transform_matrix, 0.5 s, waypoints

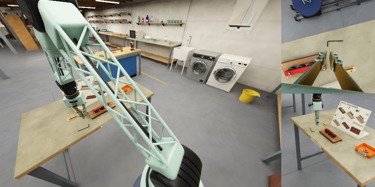R 783 162 94, 0 0 -100, 37 93 0, 14. Base. Camera 44 152 769, 59 -53 -61, -67 -74 0
matrix: -0.927 0.374 0.001 0.783 0.374 0.927 -0.001 0.162 -0.001 0.000 -1.000 0.094; gripper: 0.014
base: 0.000 0.000 0.000

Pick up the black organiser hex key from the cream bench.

matrix: -0.930 -0.367 0.000 0.765 -0.367 0.930 0.000 0.198 0.000 0.001 -1.000 0.095
